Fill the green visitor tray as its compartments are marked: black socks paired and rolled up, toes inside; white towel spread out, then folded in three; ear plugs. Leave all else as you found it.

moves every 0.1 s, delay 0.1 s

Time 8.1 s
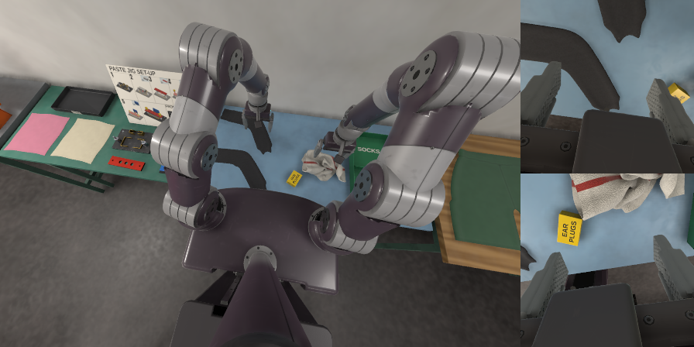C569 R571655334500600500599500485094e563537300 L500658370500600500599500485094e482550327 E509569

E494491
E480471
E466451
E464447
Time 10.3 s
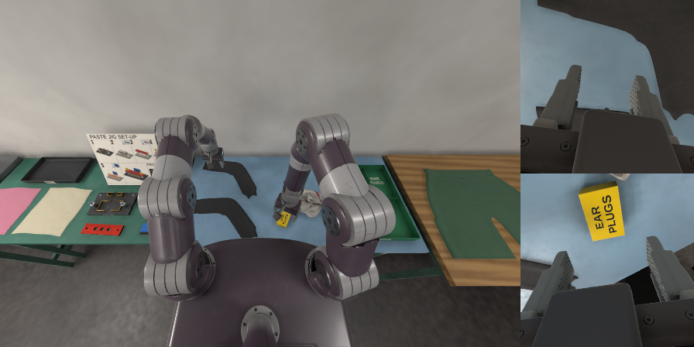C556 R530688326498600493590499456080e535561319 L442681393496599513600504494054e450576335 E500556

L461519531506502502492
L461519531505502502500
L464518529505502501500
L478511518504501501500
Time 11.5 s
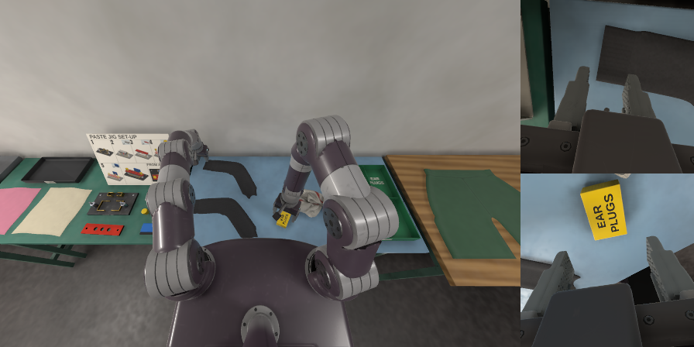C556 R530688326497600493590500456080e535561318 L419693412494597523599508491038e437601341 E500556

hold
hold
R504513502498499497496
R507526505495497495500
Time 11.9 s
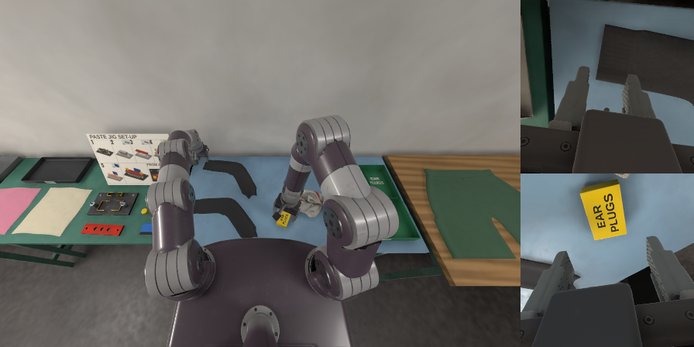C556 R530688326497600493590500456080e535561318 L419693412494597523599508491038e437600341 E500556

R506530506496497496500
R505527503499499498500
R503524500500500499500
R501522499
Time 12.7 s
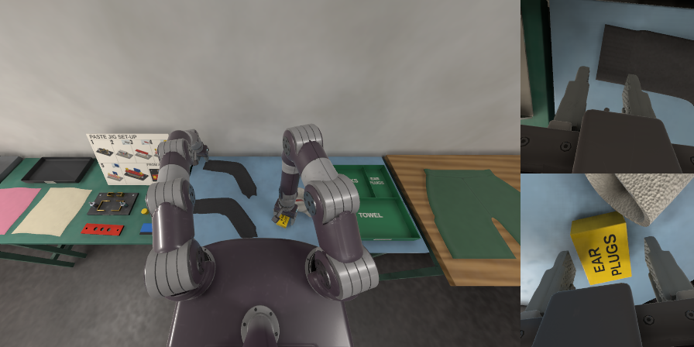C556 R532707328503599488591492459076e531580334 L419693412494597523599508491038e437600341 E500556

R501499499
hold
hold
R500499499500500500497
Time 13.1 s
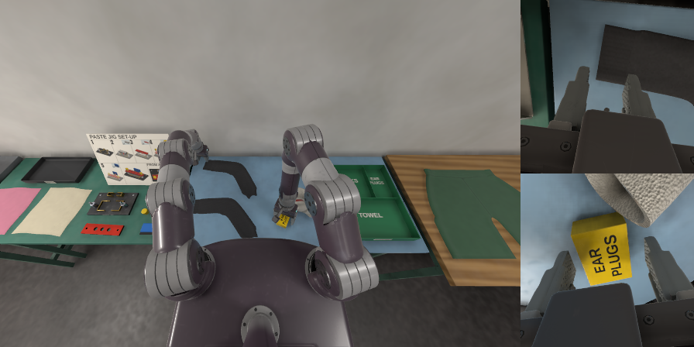C556 R532707328503599488591492459076e531580334 L419693412494597523599508491038e437600341 E500556

hold
R501500498500500500497
hold
R501499499500500500497
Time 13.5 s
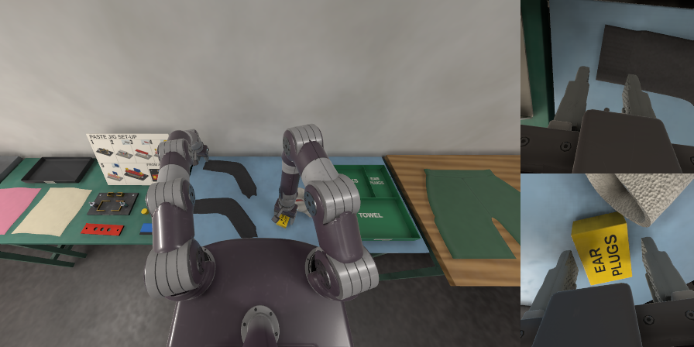C556 R532707328503599488591492459071e531580334 L419693412494597523599508491038e437600341 E500556

hold
R500500499501500500497
R500500499
R500499499500500500497
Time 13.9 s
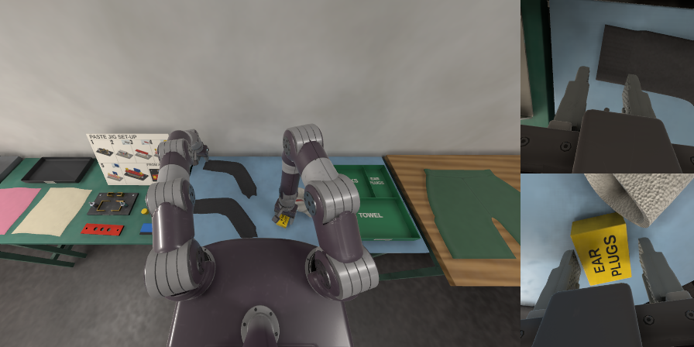C556 R532707328503599488591492459065e531580334 L419693412494597523599508491038e437600341 E500556

hold
R501500499500500500497
hold
R500499499500500500497
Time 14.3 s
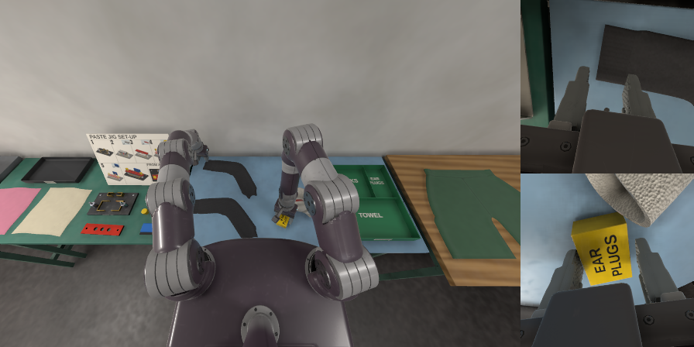C556 R532707328504599488591492459059e531580334 L419693412494597523599508491038e437600341 E500556

R500499498
R501500498500500500497
hold
R500499499500500501497
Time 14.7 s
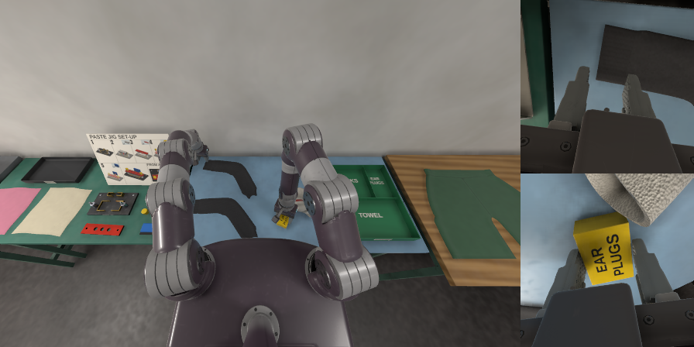C556 R532707328504599488591492459053e530580335 L419693412494597523599508491038e437600341 E500556

R500499499
R501499499500500500497
hold
R500500499
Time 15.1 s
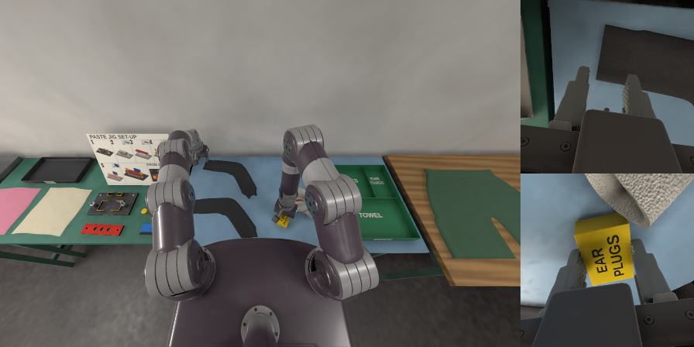C556 R532707328503599488591492459050e531580334 L419693412494597523599508491038e437600341 E500556

hold
hold
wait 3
R501498498
hold
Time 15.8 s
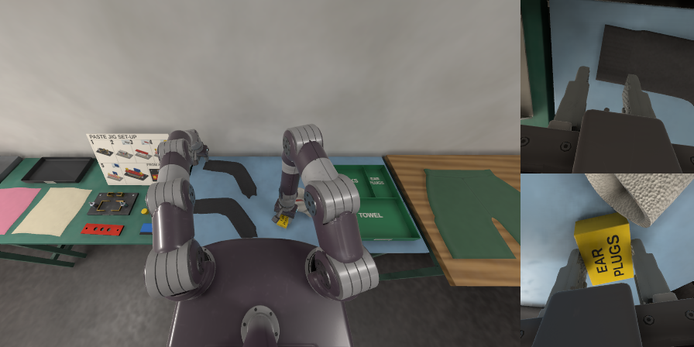C556 R532707328503599488591492459050e531580334 L419693412494597523599508491038e437600341 E500556

hold
hold
R500477499e503479490
R501456500e507458480
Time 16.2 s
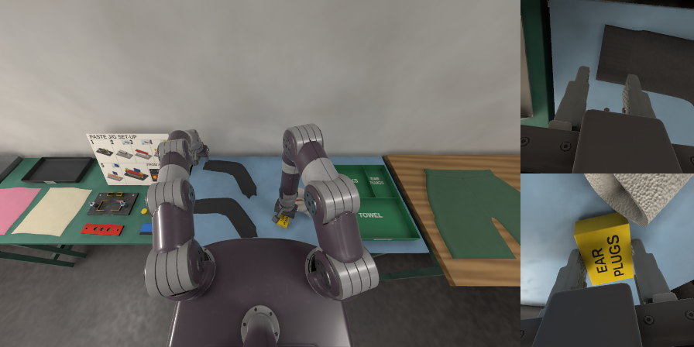C556 R532706328503599488591492459050e531580334 L419693412494597523599508491038e437600341 E500556

R506455504500498500500e511458480
R512463511500495500500e516468485
R520476522501490501500
R527489533501486502500
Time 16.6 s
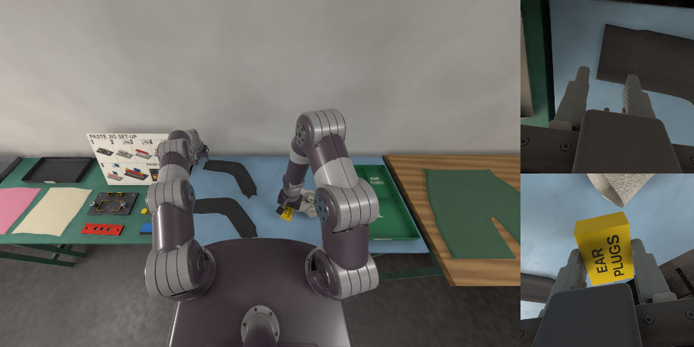C556 R535689331503599489592493462050e536563326 L419693412494597523599508491038e437600341 E500556

R531496538501483502500
R533499541502482501500
R534499541502483501500
R534499541502482501500
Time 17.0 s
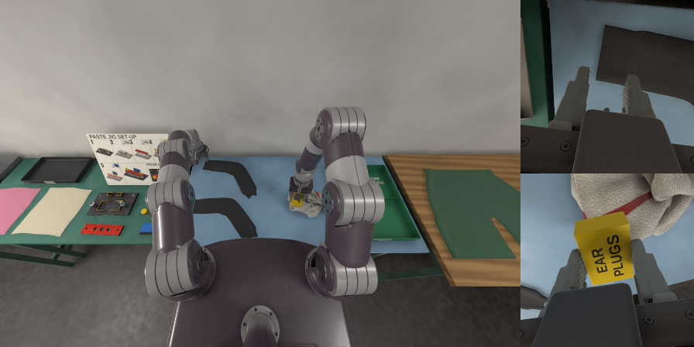C556 R547686347503600491599496485050e547563328 L419693412494597523599508491038e437600341 E500556

R534499542502482501500
R533499542502482501500
R533500542503482501500
R533500541503483502500
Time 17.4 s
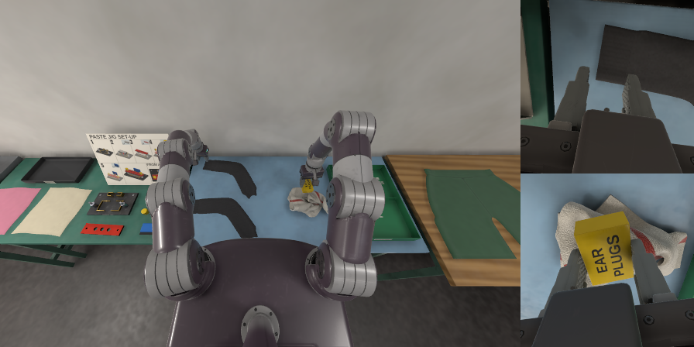C556 R564686368502600494599499516050e557568333 L419693412494597523599508491038e437600341 E500556

R532501540503483502500
R529505539503483501500
R517518533502489500500
R505529526501495500500
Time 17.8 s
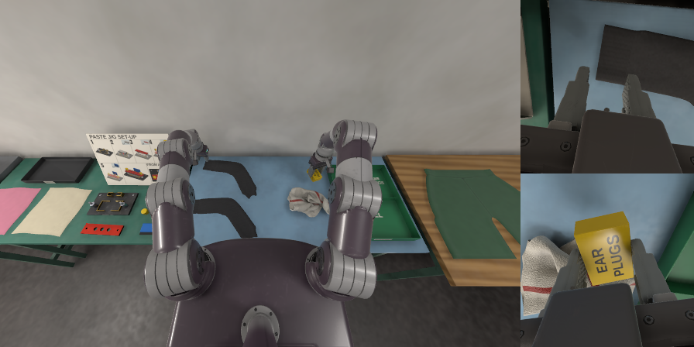C556 R576688385500600498592501539050e565579337 L419693412494597523599508491038e437600341 E500556

R500531515
R499527506
R499524501
R500520499
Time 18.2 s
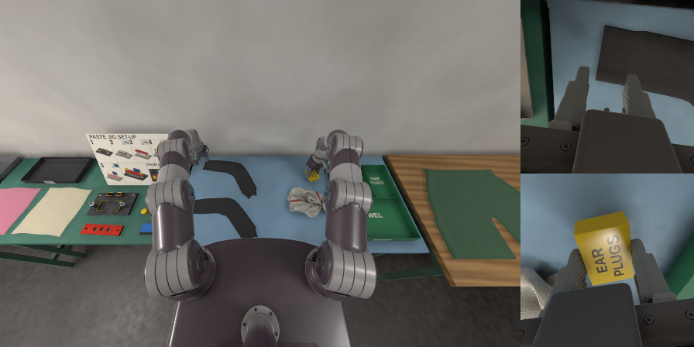C556 R576700390500600497591501541050e566595341 L419693411494597523599508491038e437600340 E500556

R500512499
hold
hold
hold
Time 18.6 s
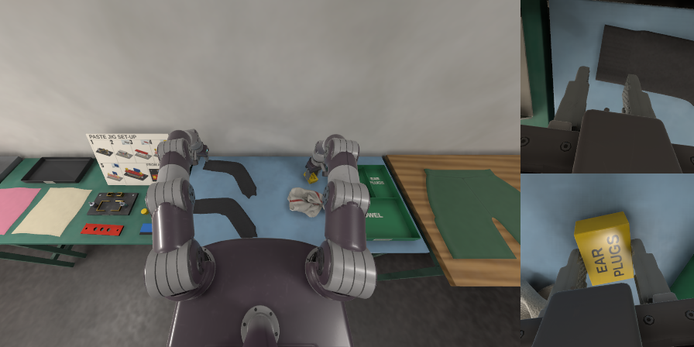C556 R576706391501600498591500541050e566600342 L419693411494597523599508491038e437600340 E500556

R500498499501500500490
R500498499501500500490
R500499499500500500490
R500499499
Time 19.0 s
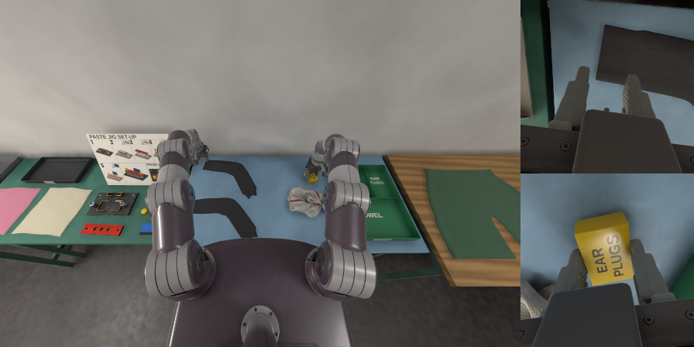C556 R576706391501600499591500541048e566599342 L419693411494597523599508491038e437600340 E500556

R500499499500500500521
R500498499
hold
hold
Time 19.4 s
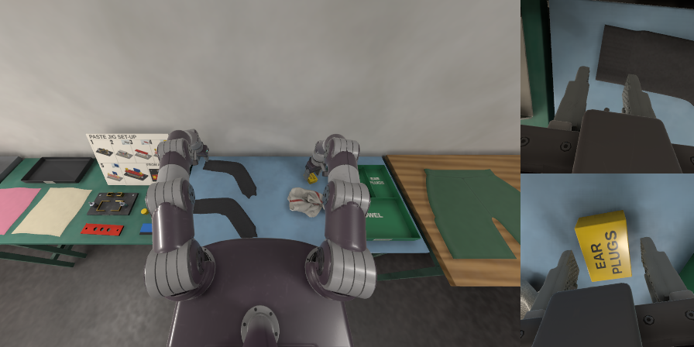C556 R576706391501600498591500541069e566600342 L419693411494597523599508491038e437600340 E500556

R501487496
R503467491
R501457488500499500500
R495461487500496500500
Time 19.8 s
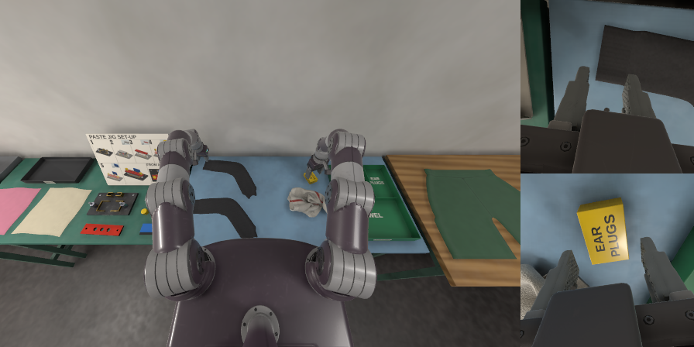C556 R577699389501600499591500541069e566593340 L419693411494597523599508491038e437600340 E500556

R486474488499492500496
R477485490499486500500
R471494491500482500500
R468499490500482501500
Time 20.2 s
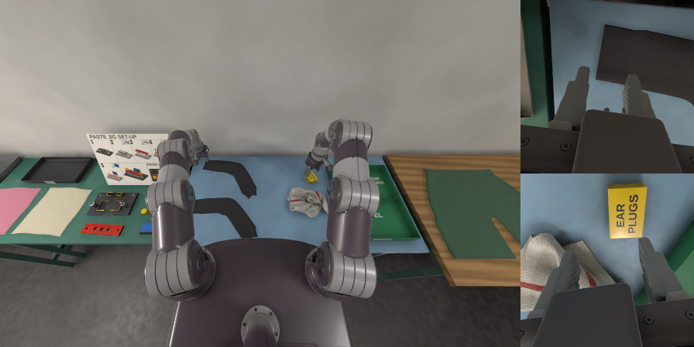C556 R570687384501600499583500555065e563579338 L419693412494597523599508491038e437600341 E500556

R466501491500482501495
R466501491500482500500
R466502490500482500497
R467501491500482501500
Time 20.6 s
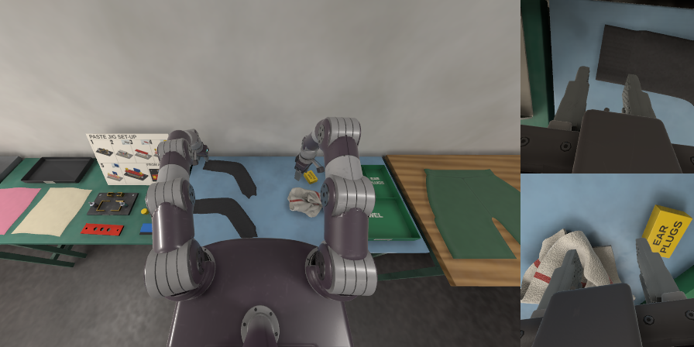C556 R554688381501600499564500576057e554576337 L419693411494597523599508491038e437600341 E500556

R467502491499482501500
R466502491500481501500
R466501491500482501495
R467501491500482501500
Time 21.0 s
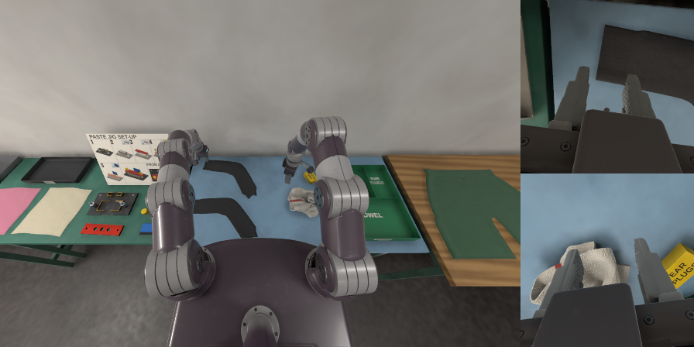C556 R539689377501600499540500592051e544575336 L419693411494597523599508491038e437600341 E500556

R467502491500482501497
R467502491500482501500
R467502491500482500500
R466502491500482500500
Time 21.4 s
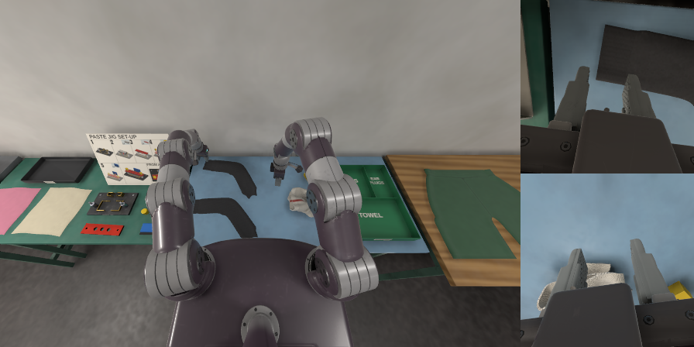C556 R524690374501600499513501599049e535575335 L419693411494597523599508491038e437600341 E500556

R466501491500481501495
R467501492500482501500
R468501492500482501497
R468502492500482501500
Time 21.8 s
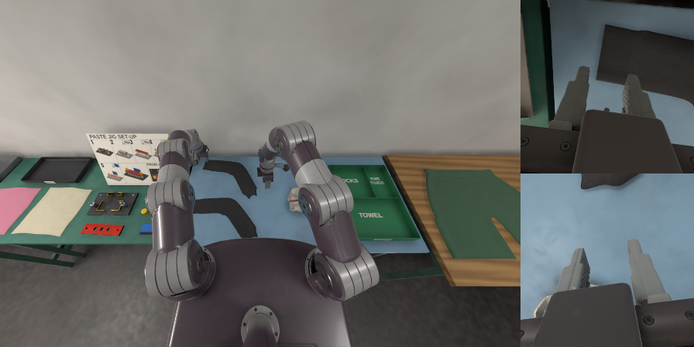C556 R509691370501600499485501599041e525576332 L419693412494597523599508491038e437600341 E500556

R467502491500482501500
R466501491500482501500
R475501493501486501500
R489500496
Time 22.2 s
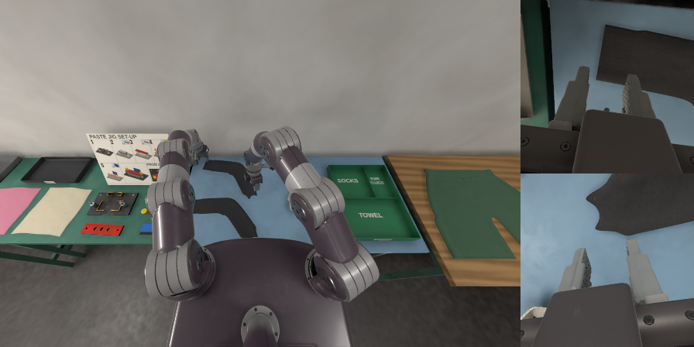C556 R496692367501600500461501592041e515579329 L419693412494597523599508491038e437600341 E500556

R499499499500499501497
hold
hold
hold
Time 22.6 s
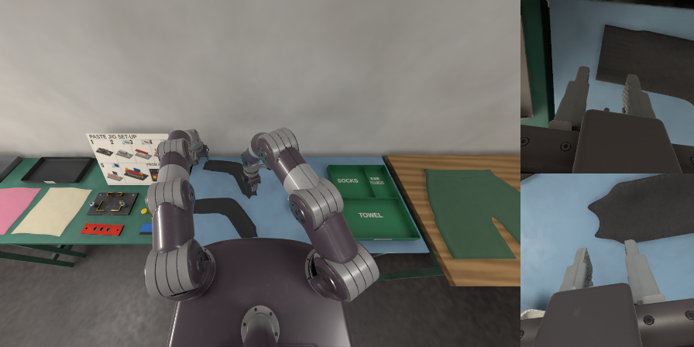C556 R493692366500600500456500590038e514579329 L419693412494597523599508491038e437600341 E500556

hold
R500509497502500501500 L499508503503500495500
R499520496504500502500 L497517508506500490500
R498522496504500502500 L496519508507501489500
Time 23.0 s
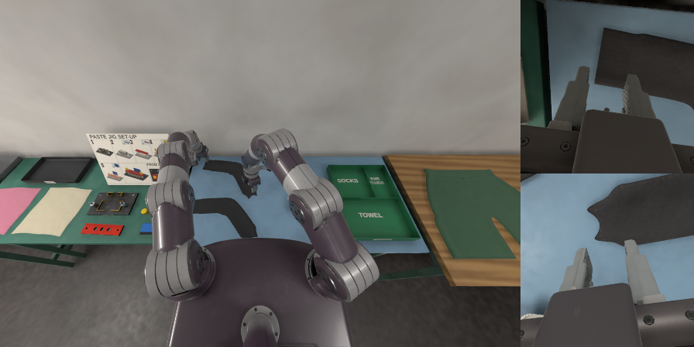C556 R492696366499600502456498590038e513580329 L419695413499597526600503491038e436602341 E500556

R498519497504500502500 L497518506506501491500
R500517497 L499516503504500495500
R501516498 L500515501
R501515499 L501514500
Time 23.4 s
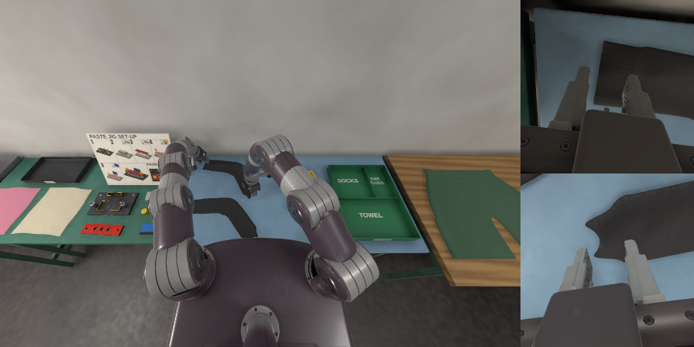C556 R492705365497600506456493589038e512586330 L418704416510594532599493490038e432614339 E500556

R500514499 L501514499
R500508499 L501508499
hold
hold
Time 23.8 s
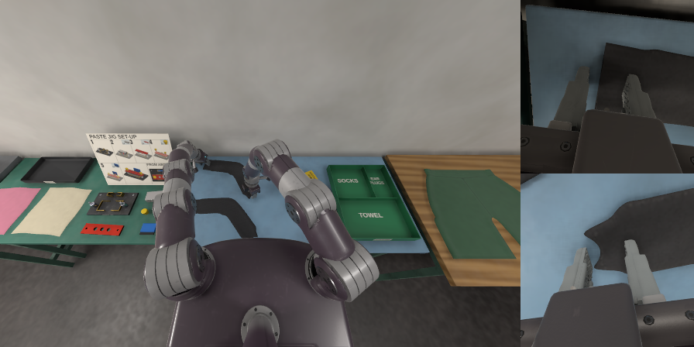C556 R491710365497600506456493589038e512592330 L417709416510594533599493491038e432622338 E500556

hold
L501498498
hold
R501501499 L501500498
R501504499 L501503498
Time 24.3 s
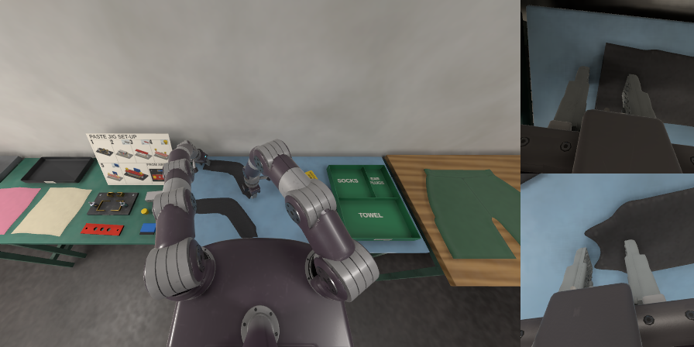C556 R491710365497600506456493589038e511591330 L417709416510594533599493490038e432622338 E500556

R501504499 L501503498
hold
L501500498
hold
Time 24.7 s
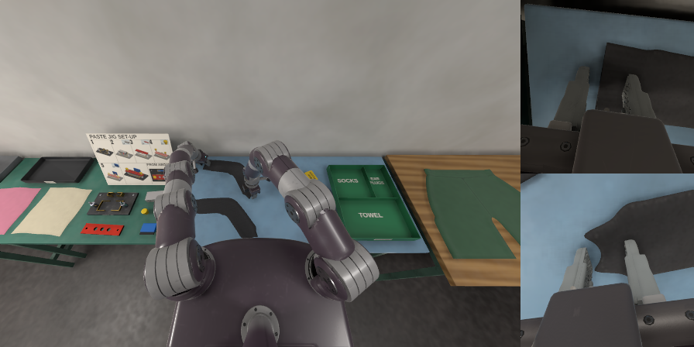C556 R492711365497600506456493589038e511593331 L417710416510594533599493491038e432624338 E500556

hold
R501503500 L501503498
R501505500 L501506498
hold
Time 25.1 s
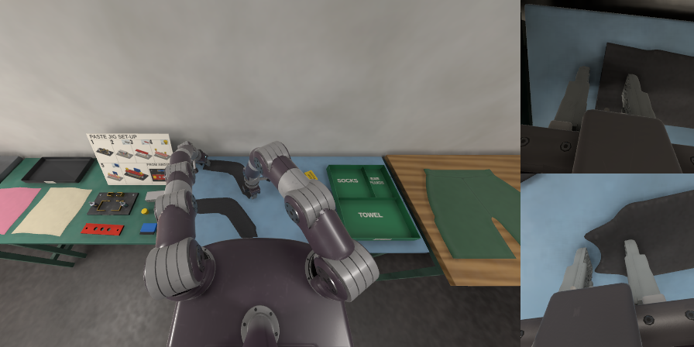C556 R491712365497600506456493589038e511594331 L417710417509594533599493491037e432625339 E500556

R500504499
hold
hold
R500503501500500500490 L503506498500500499491
R499503502500500500490 L505505498500500499481
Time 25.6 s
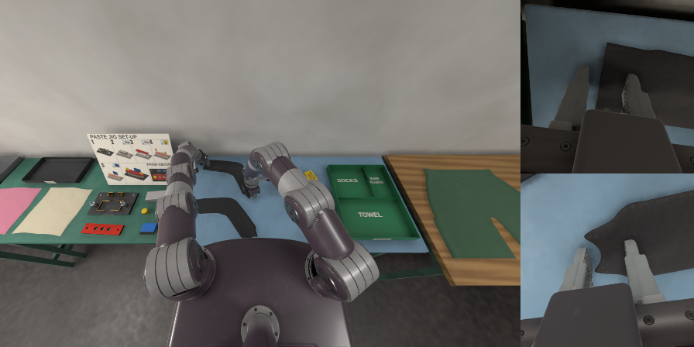C556 R491712366497600506456494589037e511594332 L417710417509594533599494491038e432627339 E500556

R498503504501500501490 L507505497
R499503504501500501490 L507504497500501499491
R499503504501500501490 L507503497
R499503503500500500491 L505503498500500499495
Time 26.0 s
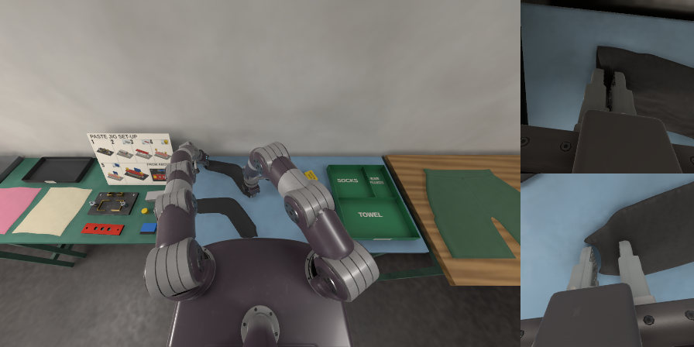C556 R491712367497600506456493589017e511595332 L418710417509594534599494490009e432624339 E500556

R499502502500500500491 L506503498
R500502502500500500492 L505503497501500500500
R501503501500500500495 L504503497
R501503500
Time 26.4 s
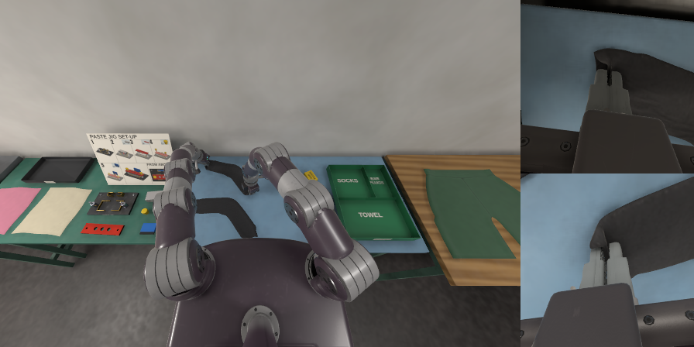C556 R490712368497600506456493589006e511595332 L420710416510593535599493490003e433621339 E500556

hold
hold
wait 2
R502481494499500499500 L503482492496500503500
R504459490497500499500 L503461486493499506500
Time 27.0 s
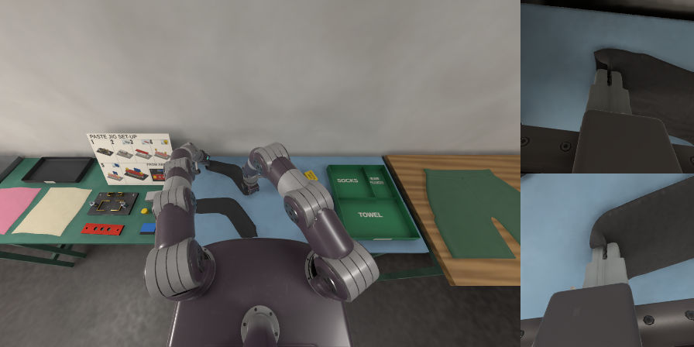C556 R490711368497600506456493589003e511595332 L420710416509594534599494490003e433621339 E500556

R505449487496500499500 L503449484493499508500
R506452483496500498500 L504452480493500508500
R507460479497499498500e503462490 L504459474493499506500e506475498
R510469474497497499500 L504469467492497504500
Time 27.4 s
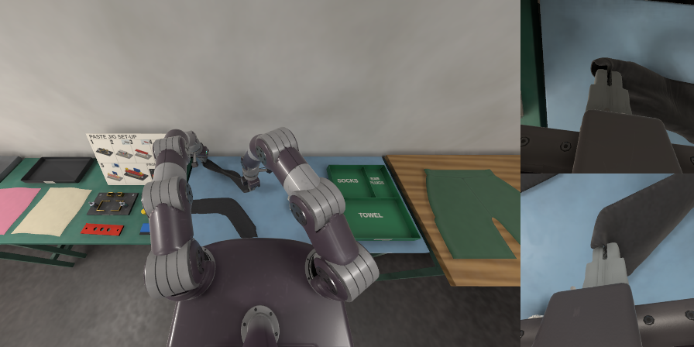C556 R492691362499600502455498589003e513578327 L421690408499597525600503491003e436596340 E500556

R513480468498496499500 L505480458491495502500
R515488462499495499500 L507489451490494499500
R516492458500494500500 L507493447490494497500
R515496457500493500500 L507495446491494497500
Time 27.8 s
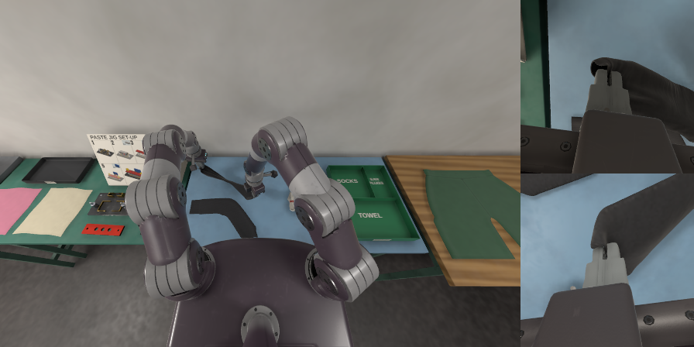C556 R497684348500600500449499586003e515565321 L424684390497599512600504498003e439583332 E500556

R512502458499494500500 L505501448491494497500
R507509461499495500500 L501509451492495498500
R499519465 L495519457
R492528466 L489528463498499500500
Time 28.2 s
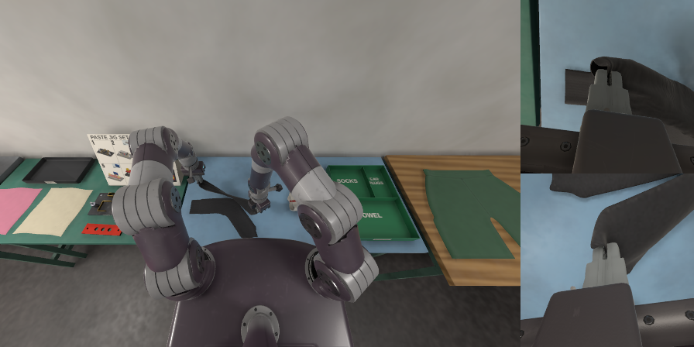C556 R501687330500600500442500582003e513561316 L424686369500600501600500505003e438575326 E500556

R488534467 L487534465
R488533470500500500500 L487533469
R492520482 L492519481
R497505494 L499505493
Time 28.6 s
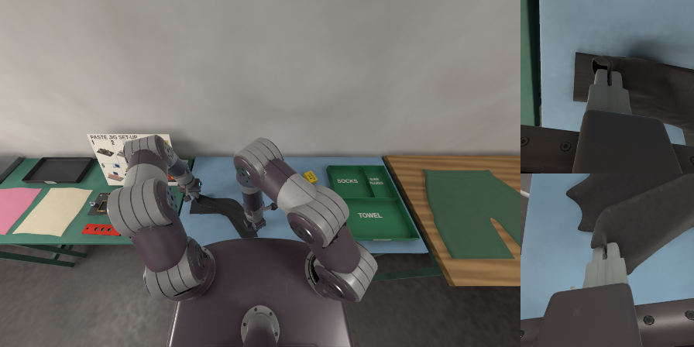C556 R497701316501600500442500581003e502573312 L419701354500600500600500506003e433581324 E500556

Re495500505 L502499498e492491519
Re493500507
Re493500508
Re492500508
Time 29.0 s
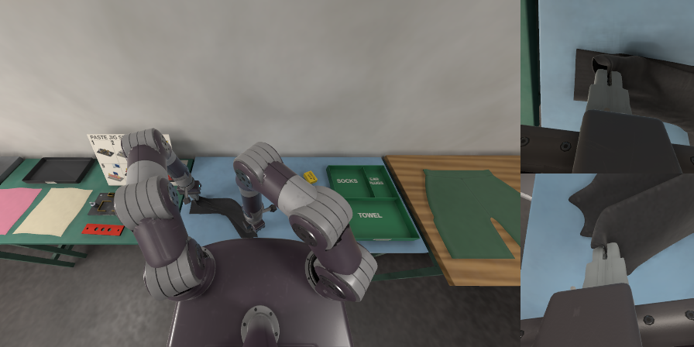C556 R496701316500600500442500582003e502574310 L419701354500600500600500506003e430580329 E500556

Re493500508
Re493500508
Re493500508
R501500500 L501499500
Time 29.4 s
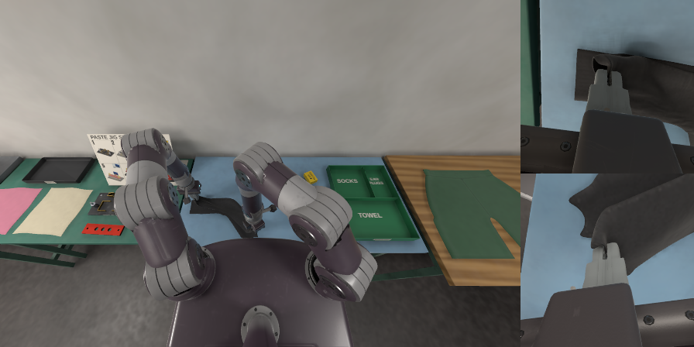C556 R496701316500600500442500582003e502574311 L419701354500600500600500506003e430579329 E500556

Re493500508
R501499499500500500500
L501498499
hold
R499504494 L499504496
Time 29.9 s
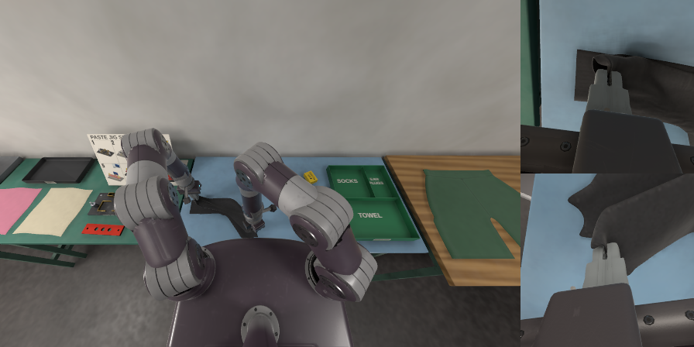C556 R496701316500600500442500582003e502574310 L419701354500600500600500506003e430579329 E500556

R495513486 L494512489
R492518482 L491517485
R493518483499500499500 L492518486
R497513488499500499510 L494514490500500500513
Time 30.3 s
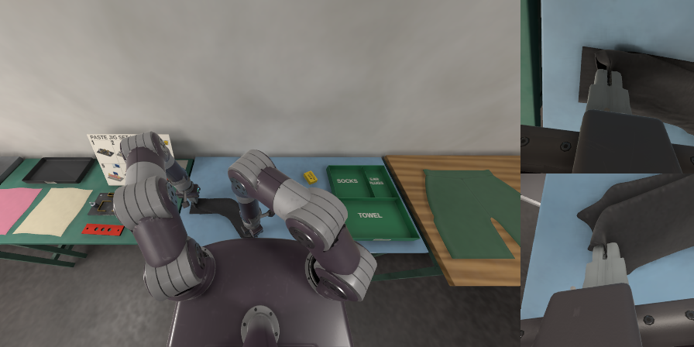C556 R494707311500600500442500582003e498579308 L417706350500600500600500506003e427583328 E500556

R501506492499500499500 L495505495
R503501495499500499513 L496499498500500500526
R504499495499500499500 L496498499
R504498495499500499512 L496499499501500501515
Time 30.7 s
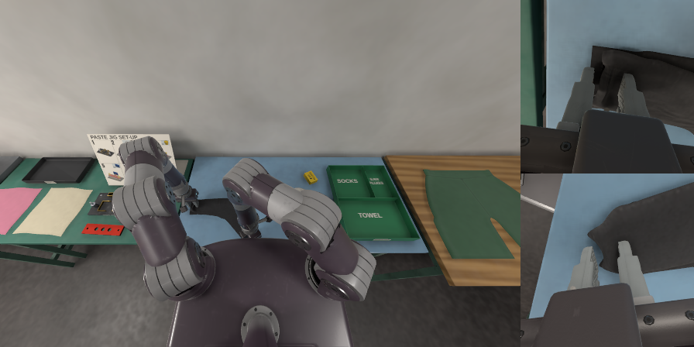C556 R493710308502600498442503582026e495583306 L414710348501600499600499506031e425586328 E500556

R504498496499500499500 L496498499
R503487498 L496501499500500498500
R502466503 L497508499500500493500
R501456512500500500512 L501509499500500492489
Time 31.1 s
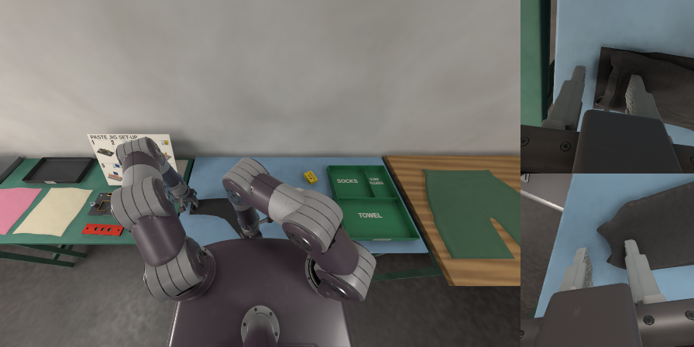C556 R494709306504600497442505582038e496580305 L412710348500600500600500506046e423587327 E500556

R502459521 L504504499
R503464532500500500522 L506501499500500499478
R505471541 L507501500
R505475547499500499522 L506501499500500500489
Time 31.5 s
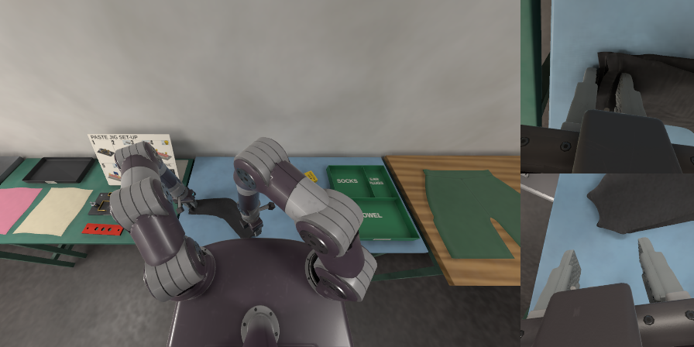C556 R495692314504600497442504582064e505565307 L412712348509600500599491506024e421590327 E500556

R504477549 L506501499
R503482538 L506502499500500500488
R503491518501500500500 L506501498
L506502497
